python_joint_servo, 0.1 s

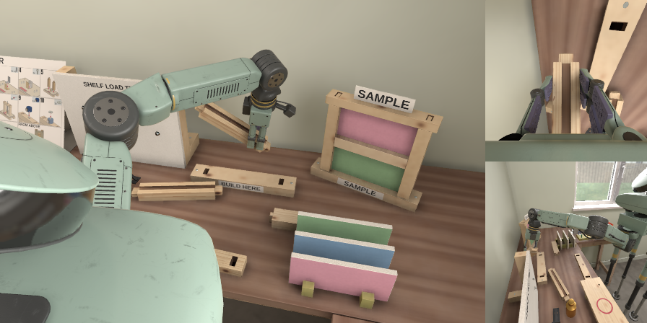R joints -18 121 101 76 76 84 37, 841 -189 128, 31 11 -94, -95 8 -31, 43. Torso joints 601. Base. Camera -24 -234 708, 79 8 -61, 9 -100 -2
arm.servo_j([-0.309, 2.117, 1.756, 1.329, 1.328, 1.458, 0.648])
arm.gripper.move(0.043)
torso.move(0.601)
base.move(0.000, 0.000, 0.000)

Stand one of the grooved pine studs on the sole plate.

arm.servo_j([-0.308, 2.096, 1.724, 1.316, 1.443, 1.627, 0.697])
arm.gripper.move(0.034)
